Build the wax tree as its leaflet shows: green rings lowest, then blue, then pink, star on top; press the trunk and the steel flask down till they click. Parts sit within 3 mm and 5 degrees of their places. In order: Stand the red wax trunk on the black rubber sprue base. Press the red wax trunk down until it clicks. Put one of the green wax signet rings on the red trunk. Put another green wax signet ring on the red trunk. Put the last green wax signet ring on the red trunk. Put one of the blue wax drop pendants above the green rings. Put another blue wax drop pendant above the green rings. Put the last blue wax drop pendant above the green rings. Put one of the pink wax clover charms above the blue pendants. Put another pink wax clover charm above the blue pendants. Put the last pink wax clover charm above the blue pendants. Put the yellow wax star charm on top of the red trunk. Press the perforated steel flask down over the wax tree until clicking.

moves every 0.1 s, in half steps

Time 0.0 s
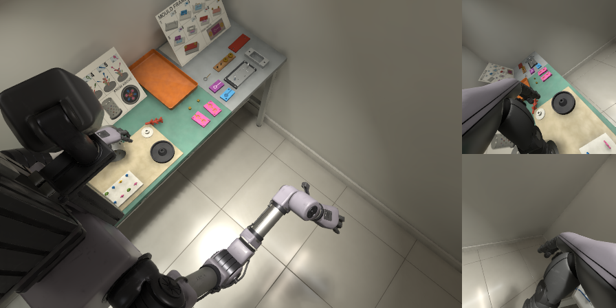C567 R594782310505600504599496487096t515488623i526605624m505606625r484606622l460602603e503752263 L394793381500600500434500425096t515512623i526395624m505394625r484394622l460398603e312726319

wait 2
Lr501511501l501502501
Lr504542494l505524507
Lr505563467l511553495
Lr504552447l512561467
Lr501524457l507539454
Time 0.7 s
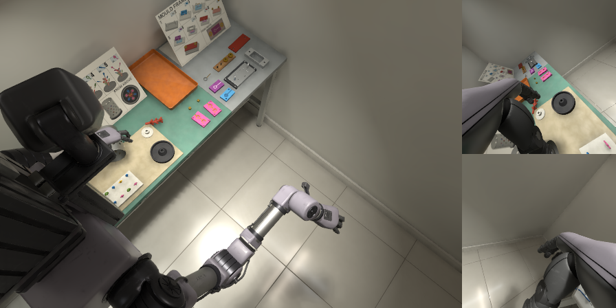C567 R594782310505600504599496487096t515488623i526605624m505606625r484606622l460602603e503752263 L394793381500600500434500425096t515512623i526395624m505394625r489457592l471451598e312726319

Lr500504478l502511465
Lr500501493l499498484
Lr500500495l500499494
Lr500499496l500500496 B502499501
B506495504
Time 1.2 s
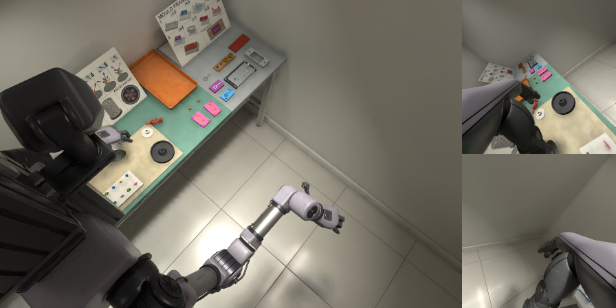C567 R594782310505600504599496487096t515488623i526605624m505606625r484606622l460602603e503752263 L394793381500600500434500425096t515512623i526395624m505394625r489460567l473462561e312726319

B513491508
B521486512
B528481516
B534477519
B539473522
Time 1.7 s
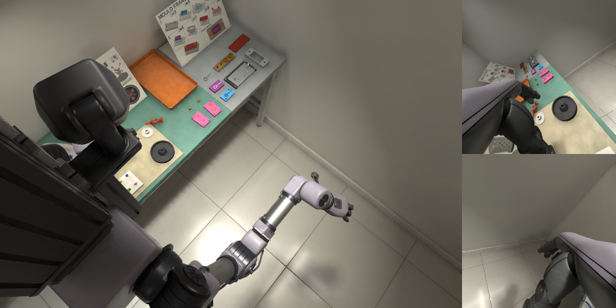C567 R605782322505600504600496491096t515488623i526605624m505606625r484606622l460602603e517752271 L403793383500600500437500422096t515512623i526395624m505394625r489460566l473462559e323726317

B544470526
B550467529
B553465531
B556463532
B558461534
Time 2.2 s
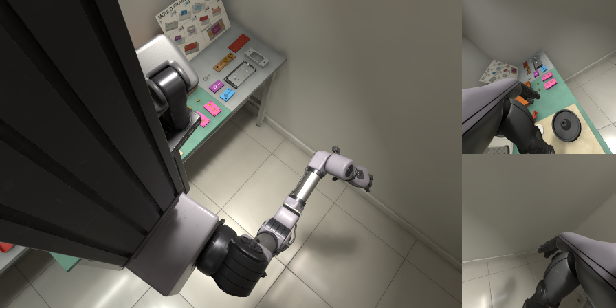C567 R629782350504600505600496502096t515488623i526605624m505606625r484606622l460602603e546752290 L421793390500600500446500416096t515512623i526395624m505394625r489460566l473462559e349726316

B561460535
B563459536
B564459536
B562459536
B559461534
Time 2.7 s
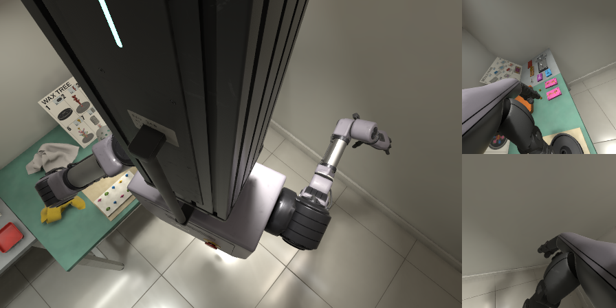C567 R654782388504600505599496515096t515488623i526605624m505606625r484606622l460602603e580752318 L443793401500600500457500410096t515512623i526395624m505394625r489460566l473462559e381726318

B556462533
B554464531
B551466530
B546470526
B541473524
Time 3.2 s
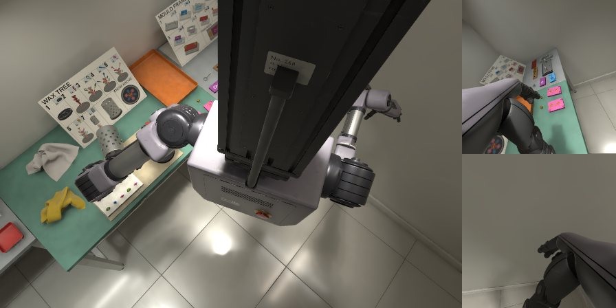C567 R671782423503600505597496526096t515488623i526605624m505606625r484606622l460602603e605752345 L460793412500600500467500406096t515512623i526395624m505394625r489460566l473462559e407726323

B534477520
B529480517
B522484513
B515489509
B508495505
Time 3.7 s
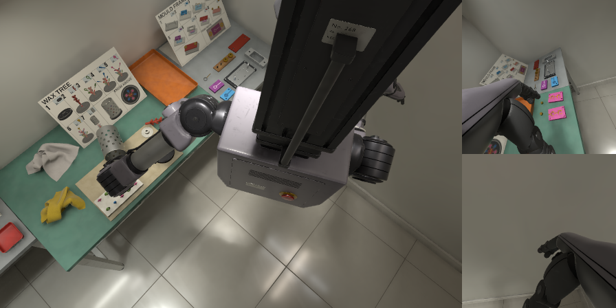C567 R679782441503600506595496531096t515488623i526605624m505606625r484606622l460602603e617752359 L469793419500600500473500404096t515512623i526395624m505394625r489460566l473462559e421726327

hold
hold
hold
hold
hold
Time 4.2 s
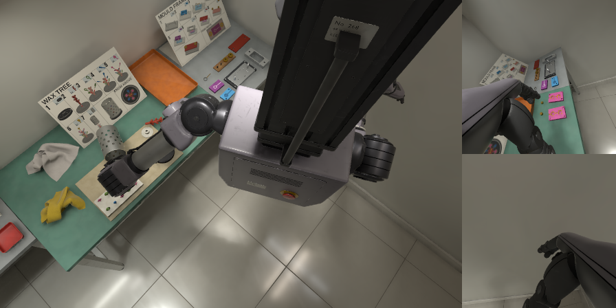C567 R678782442503600506595496531096t515488623i526605624m505606625r484606622l460602603e617752360 L468793419500600500473500404096t515512623i526395624m505394625r489460566l473462559e421726327

R500504500 L500504500
R500518500e500518500 L500518500e500518500
R500532500e500534500 L500532500e496530502
R499536498e500538500 L500534500e495534503
R500524500e500526500 L500524500e498526501
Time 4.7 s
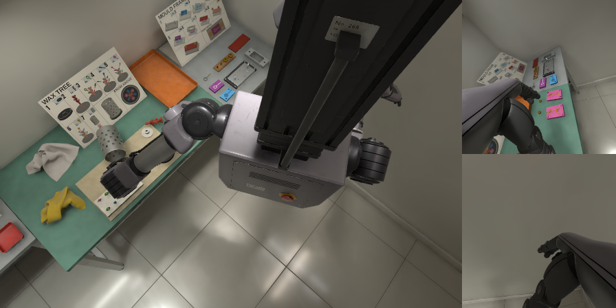C567 R678789442503600506595496531096t515488623i526605624m505606625r484606622l460602603e617757360 L468799419500600500473500404096t515512623i526395624m505394625r489460566l473462559e421732327

Le500510500
hold
L500500500
hold
hold
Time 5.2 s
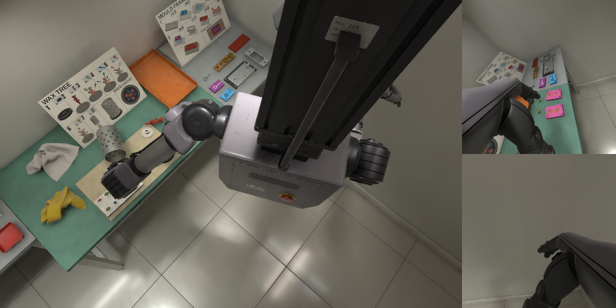C567 R679789442503600506595496531096t515488623i526605624m505606625r484606622l460602603e617759360 L468800419500600500473500404096t515512623i526395624m505394625r489460566l473462559e421733327

L488514507500494504500t500497501i500502501m500503500
L472528515499490507500t500494501i499506501m500506500
L458540523501484511500t500491501i499509501m500509500
L444544531501482515500t500490500i499510500m500510500
L433552536502480517500t500490500i499510500m500511500
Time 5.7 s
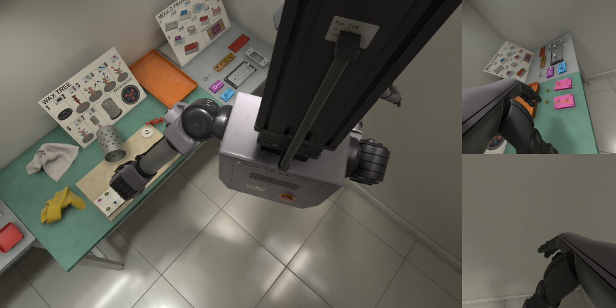C567 R679789442503600506595496531096t515488623i526605624m505606625r484606622l460602603e617759360 L458808424491600500484498401081t515501624i525406626m505404625r489460566l473462559e426739327

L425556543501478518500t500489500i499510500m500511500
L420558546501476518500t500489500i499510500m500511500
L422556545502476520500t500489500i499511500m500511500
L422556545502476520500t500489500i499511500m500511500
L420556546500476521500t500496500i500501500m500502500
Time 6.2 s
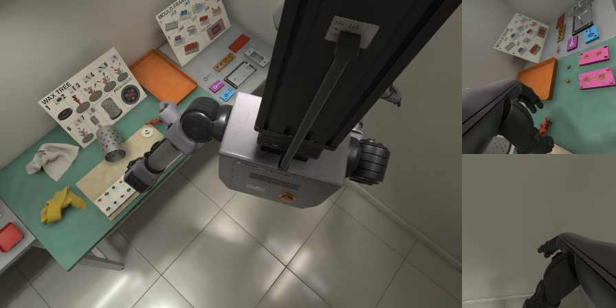C567 R679789442503600506595496531096t515488623i526605624m505606625r484606622l460602603e617759360 L439822434478597497504498400052t515487624i523421626m505420625r489460566l473462559e433749336

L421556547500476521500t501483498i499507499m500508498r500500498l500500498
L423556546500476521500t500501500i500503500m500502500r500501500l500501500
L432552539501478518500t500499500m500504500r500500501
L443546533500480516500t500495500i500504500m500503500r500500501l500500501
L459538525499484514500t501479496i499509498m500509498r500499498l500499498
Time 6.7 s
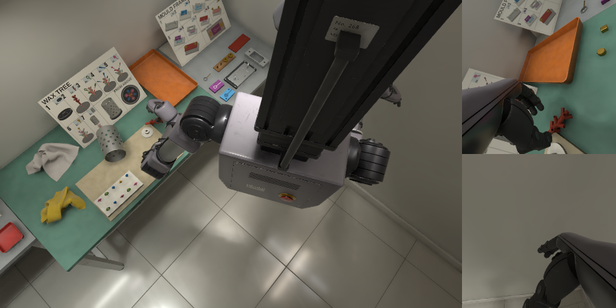C567 R678789442503600506595496531096t515488623i526605624m505606625r484606622l460602603e617759360 L419837446463592489526499403036t516477624i523427625m505427625r489460566l473463559e443758351

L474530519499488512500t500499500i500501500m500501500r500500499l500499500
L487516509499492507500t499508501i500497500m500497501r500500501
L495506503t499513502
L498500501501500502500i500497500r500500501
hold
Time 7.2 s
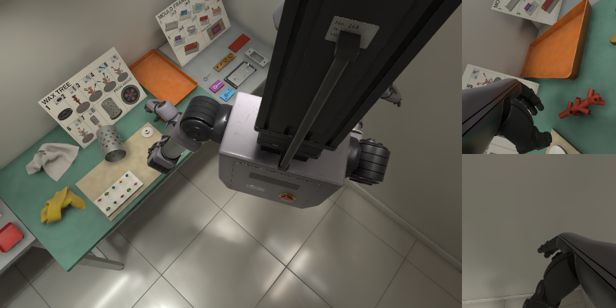C567 R678789442503600506595496531096t515488623i526605624m505606625r484606622l460602603e617759360 L416839447460591487530500405040t515480624i523426625m505426625r489460566l473462559e447760357

hold
L512502501499508510500
L524504503497516520500
L534504504497520524500
L533502507497522524500
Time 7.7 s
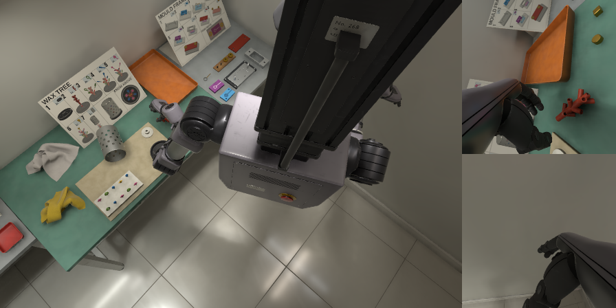C567 R679789442503600506595496531096t515488623i526605624m505606625r484606622l460602603e617759360 L421840448447584491519502402040t515481624i523426625m505426625r489460566l473462559e451762356

L533502507496522522500
L535504506496522522500
L534504504497520524500
L527502504496518522500
L515500503498512513500
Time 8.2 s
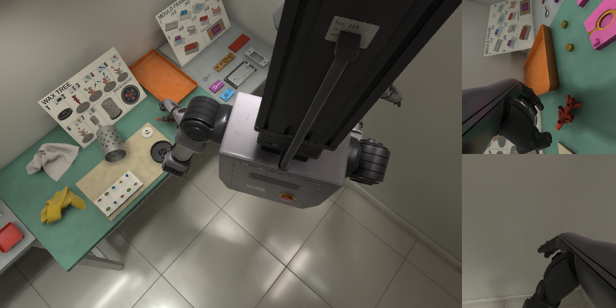C567 R679789442503600506595496531096t515488623i526605624m505606625r484606622l460602603e617759360 L428840450430571499501500400040t515481624i523426625m505426625r489460566l473462559e459765356

hold
hold
L500500500500500500500
hold
L500502500
L497512499
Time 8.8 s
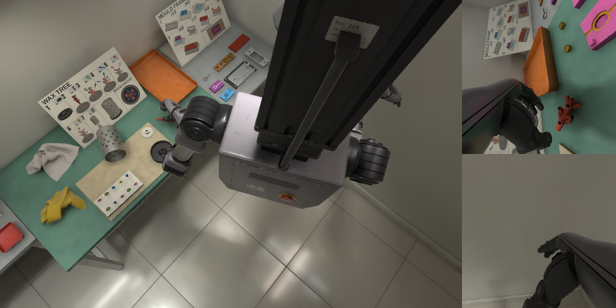C567 R678789442503600506595496531096t515488623i526605624m505606625r484606622l460602603e617759360 L428840450429571500500500400040t515481624i523426625m505426625r489460566l473462559e459765356

L497524499498500501500
L500538500
L501544502
L500542500
L499532498
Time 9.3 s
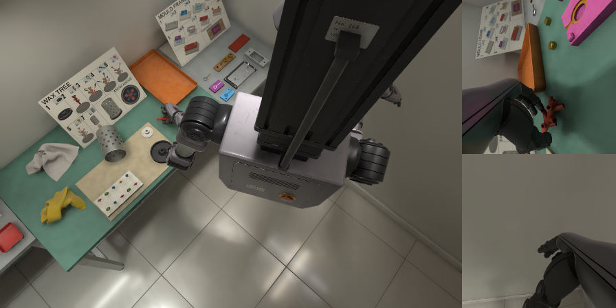C567 R679789442503600506595496531096t515488623i526605624m505606625r484606622l460602603e617759360 L428850450429570499500499400040t515481624i523426625m505426625r489460566l473462559e462766361

L500522500
L500514500
L501506502
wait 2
Lt500497500i500501500m500502500
Lt500494500i500504500m500505500
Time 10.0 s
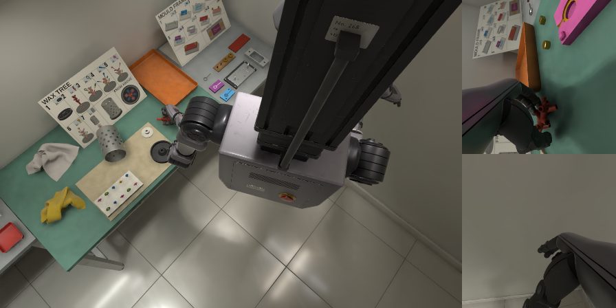C567 R678789442503600506595496531096t515488623i526605624m505606625r484606622l460602603e617759360 L428852450429570500500499400038t515479624i523426625m505426625r489460566l473462559e463766364

hold
Lt500495500i500504500m500505500
Lt500496500i500504500m500505500
Lt500496500i500504500m500505500
Lt500496500i500504500m500505500
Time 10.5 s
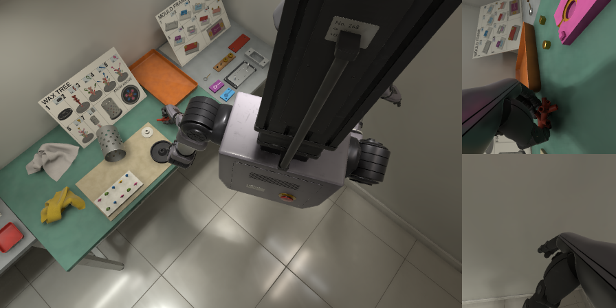C567 R679789442503600506595496531096t515488623i526605624m505606625r484606622l460602603e617759360 L428852450429570500500499400024t515472624i522433625m505434625r489460566l473462559e463766364

Lt500496500i500504500m500505500
Lt500496500i500504500m500505500
Lt500501500i500504500m500500499
Li500504500m500498500
Li500504500
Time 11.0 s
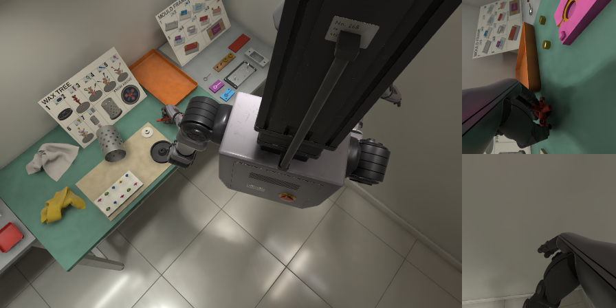C567 R679789442503600506595496531096t515488623i526605624m505606625r484606622l460602603e617759360 L428852450429570500500499400019t515471624i522439625m505437625r489460566l473462559e463766364

Li500504500
Li500505500
Li500505500
Li500505500
Li500505500
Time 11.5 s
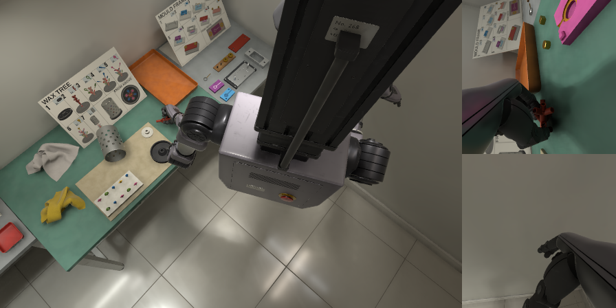C567 R679789442503600506595496531096t515488623i526605624m505606625r484606622l460602603e617759360 L428852450429570500500499400017t515472624i521445626m505436625r489460566l473462559e463766364

Lt500498500i500503500m500501500
Lt501493499i500502499m500503499r500500499
Lt501487497i500503498m500505498r500500497l500500497
Lt501485496i500505497m500506498
L500492500t501489496i499507497r500500497
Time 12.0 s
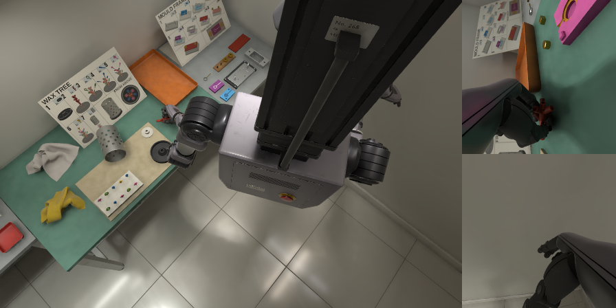C567 R679789442503600506595496531096t515488623i526605624m505606625r484606622l460602603e617759360 L428852450429570500500499400010t515468624i521444625m505440624r489460564l473462557e463766364

L500482500t501489497i499510497m500504499r500500497l500500498
L499472498l500500498
L500466500r500500497l500500498
L500464500i499508497r500500497l500499498
L500468500
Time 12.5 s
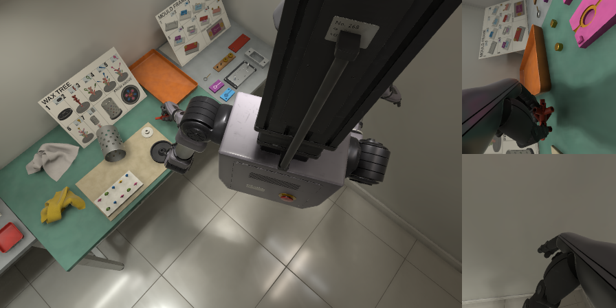C567 R678789442503600506595496531096t515488623i526605624m505606625r484606622l460602603e617759360 L428845450429571500500499400010t514469624i521446626m505441624r489460560l473462554e461766359

L497474499t502492498i500506497m500501499r500499497l500499498
L498480501l500499498
hold
Lt501492498r500499499l500499498
hold
hold
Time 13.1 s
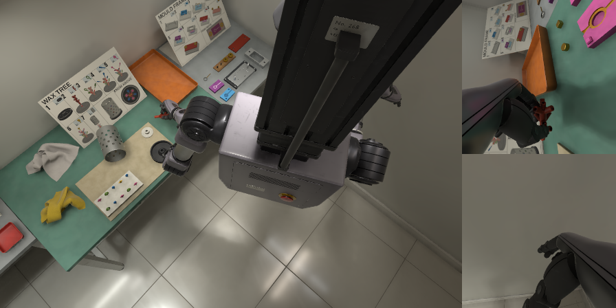C567 R679789442503600506595496531096t515488623i526605624m505606625r484606622l460602603e617759360 L428841450429570500500499400011t515469624i521445625m505441624r488458556l472460551e460765356

L497496495495504487500
L493494488490508473500
L488492482489510467500
L490492481488512465500t501491498i499507498r500499500
L491492480488512465500t501490497i499508497m500501499
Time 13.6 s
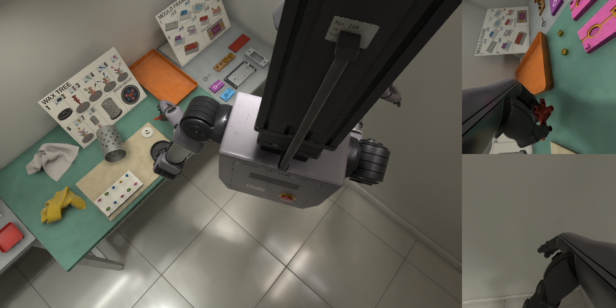C567 R679789442503600506595496531096t515488623i526605624m505606625r484606622l460602603e617759360 L427840447445584498492493401010t515468624i521445625m505442623r488458556l472460550e451762351

L491494480488512465500t501489497i499509497m500502500
L492496477489510467500i499510497
L492494477489510467500
L491492475489510467500
L492492477489512467500
